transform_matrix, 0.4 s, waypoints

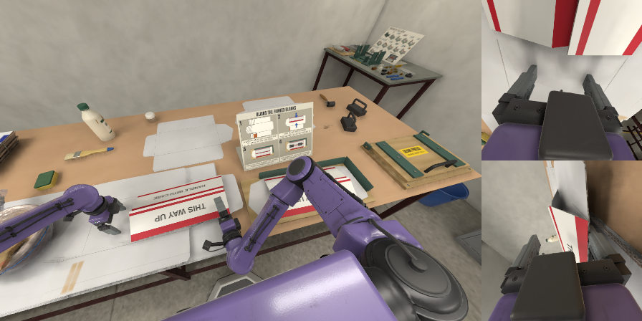R 411 -22 911, 97 13 -21, -21 0 -98, 94. L 507 399 864, 0 0 -100, -100 4 0, 93. Base. Head -17 50. Camera 121 -26 1544, 62 -19 -76, -29 -96 0
right matrix: 0.124 -0.207 0.970 0.411 -0.992 0.003 0.128 -0.022 -0.029 -0.978 -0.205 0.911; gripper: 0.094
left matrix: -0.041 -0.999 -0.004 0.507 -0.999 0.041 -0.004 0.399 0.004 0.004 -1.000 0.864; gripper: 0.093
base: 0.000 0.000 0.000
head: -0.294 0.871

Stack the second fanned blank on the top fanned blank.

right matrix: 0.126 -0.207 0.970 0.418 -0.991 0.008 0.130 0.071 -0.034 -0.978 -0.205 0.912
left matrix: -0.042 -0.999 -0.001 0.506 -0.999 0.042 -0.001 0.400 0.001 0.001 -1.000 0.854; gripper: 0.094
